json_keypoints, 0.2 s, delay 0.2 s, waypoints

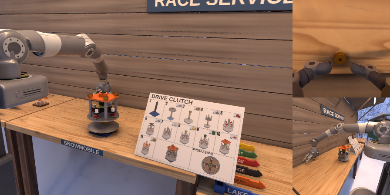R 846 101 30, 21 5 -98, 3 100 6, 37, tips 0 -31 158, 30 124 157, 0 29 161, -30 125 157. Base. Camera -411 -714 496, 90 34 -27, 36 -93 5
{"arm": {"points": [820.3, 95.1, 147.6, 844.9, 73.0, 28.8, 846.4, 129.6, 32.2], "thumb": [0.0, -31.0, 158.1], "index": [30.3, 124.2, 157.0], "middle": [0.0, 29.0, 160.7], "ring": [-30.3, 124.6, 156.8]}, "base": [0.0, 0.0, 0.000]}

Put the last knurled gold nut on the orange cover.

{"arm": {"points": [819.3, 95.7, 134.7, 843.2, 72.9, 15.8, 845.7, 130.5, 19.3], "thumb": [0.0, -31.8, 158.2], "index": [30.3, 123.7, 157.4], "middle": [0.0, 29.1, 160.6], "ring": [-30.3, 124.7, 156.7]}, "base": [0.0, 0.0, 0.001]}
